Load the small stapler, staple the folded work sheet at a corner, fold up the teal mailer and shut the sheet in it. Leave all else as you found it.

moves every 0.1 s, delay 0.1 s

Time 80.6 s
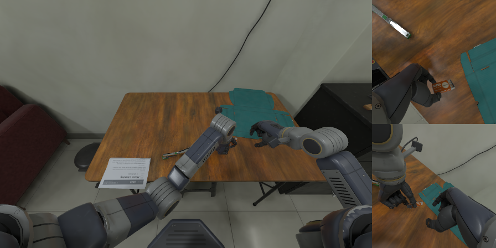C548 R576616332488598516485483597023t515521625i515574626m506543574r490540566l479539560e617601234 L558640340582555515556417493013t515473624i515435625m507455562r489457556l478458551e483617275 E500548

L497511499493497484500
L498511499493497484500
L498510499493496484500
L498510499494497486500
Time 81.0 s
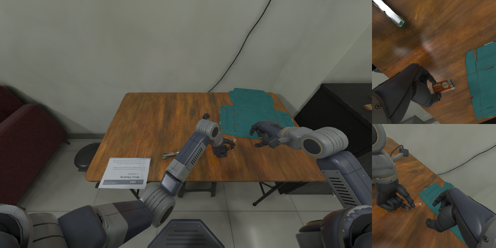C548 R576616332488598516485483597023t515521625i515574626m506543574r490540566l479539560e617601234 L558644340593535515534406506013t515473624i515435625m507455562r489457556l478458551e478622270 E500548

L498509499495498488500
L498509499496498490500
L499508499497498493500
L499505499498499496500
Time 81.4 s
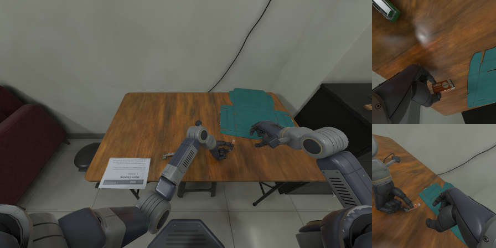C548 R576616332488598516485483597023t515521625i515574626m506543574r490540566l479539560e617601234 L558648340597521516519403514013t515473624i515435625m507455562r489457556l478458551e476624268 E500548

hold
hold
hold
L499499499499500498500t502486497
